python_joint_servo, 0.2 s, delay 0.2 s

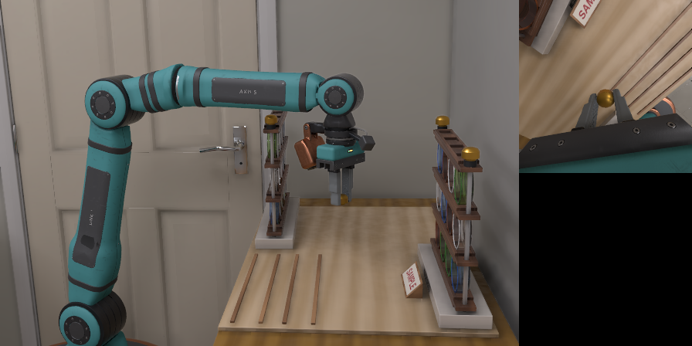R joints 2 8 84 0 87 -156, 740 -25 160, 0 -1 -100, -43 -90 0, 28. Camera 1047 -1423 560, -32 92 -23, 95 33 -3
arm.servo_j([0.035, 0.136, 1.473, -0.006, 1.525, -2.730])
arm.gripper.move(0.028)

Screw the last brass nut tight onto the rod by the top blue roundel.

arm.servo_j([-0.135, 0.075, 1.412, 0.002, 1.651, -2.661])
arm.gripper.move(0.000)
